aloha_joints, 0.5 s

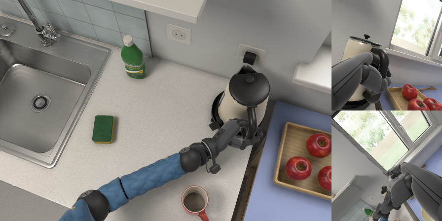R joints 71 40 -34 123 -105 54 -77, 438 -37 549, -11 98 -16, 99 10 -1, 96, tips 17 -13 122, 29 106 123, 6 107 125, -18 107 121. L joints 23 29 -10 73 -9 -9 94, 683 398 131, 81 -42 -42, -58 -70 -42, 0, tips 16 -42 119, 24 -57 122, 6 -53 121, -14 -58 121. Torso joints 491. Camera 348 194 1114, 12 38 -92, 91 -41 -5
[0.405, 0.507, -0.180, 1.279, -0.163, -0.152, 1.640, 0.00, 0.016, -0.042, 0.119, 0.024, -0.057, 0.122, 0.006, -0.053, 0.121, -0.014, -0.058, 0.121, 1.238, 0.694, -0.599, 2.146, -1.839, 0.950, -1.344, 1.00, 0.017, -0.013, 0.122, 0.029, 0.106, 0.123, 0.006, 0.107, 0.125, -0.018, 0.107, 0.121, 0.491]

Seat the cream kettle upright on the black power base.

[0.385, 0.360, -0.040, 1.310, -0.417, -0.221, 1.668, 0.00, 0.015, -0.066, 0.107, 0.024, -0.046, 0.119, 0.006, -0.053, 0.121, -0.014, -0.058, 0.121, 1.240, 0.694, -0.598, 2.146, -1.838, 0.952, -1.343, 1.00, 0.017, -0.013, 0.122, 0.029, 0.106, 0.124, 0.006, 0.107, 0.125, -0.018, 0.107, 0.121, 0.491]
